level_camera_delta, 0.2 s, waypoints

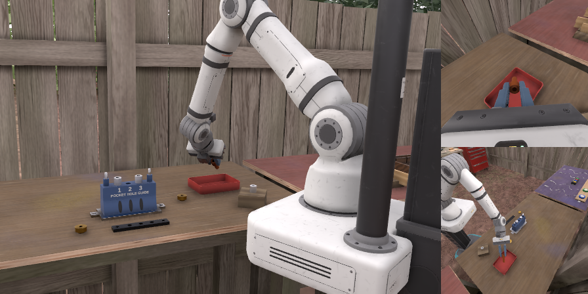R -11 369 1458, 25 62 74, 95 0 -32, 20. Base. Camera 469, 1 21 98, 100 -3 0

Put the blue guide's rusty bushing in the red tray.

R501510499501498499489
